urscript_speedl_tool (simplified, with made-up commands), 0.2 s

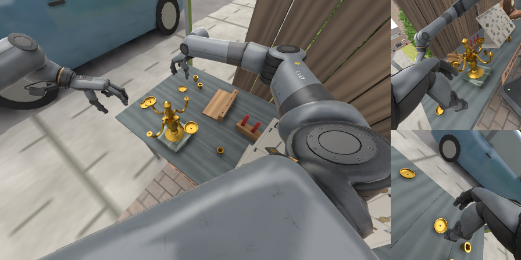R -82 468 647, 1 100 0, -84 1 54, 67, tips 17 5 124, 27 88 125, 6 89 125, -13 40 67. L -316 388 344, 27 95 -16, -90 19 -39, 67, tips 17 -5 124, 27 -88 125, 6 -88 125, -13 -40 66. Base. Head -23 59. Camera 594, 0 86 51, 100 0 0

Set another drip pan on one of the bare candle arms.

right: speedl(in_tool([-0.043, 0.007, 0.187, -0.02, -0.04, 0.21]), a=5)
right: rq_move(75)
right: set_thumb([0.000, 0.000, 0.000])
right: set_index([0.000, 0.000, 0.000])
right: set_middle([0.000, 0.000, 0.000])
right: set_ring([0.000, 0.000, 0.000])
left: speedl(in_tool([0.000, 0.000, 0.000, 0.00, 0.00, 0.00]), a=5)
left: rq_move(76)
left: set_thumb([0.000, 0.000, 0.000])
left: set_index([0.000, 0.000, 0.000])
left: set_middle([0.000, 0.000, 0.000])
left: set_ring([0.000, 0.000, 0.000])
set_base([0.000, 0.000, 0.00])
set_head([0.00, 0.00])
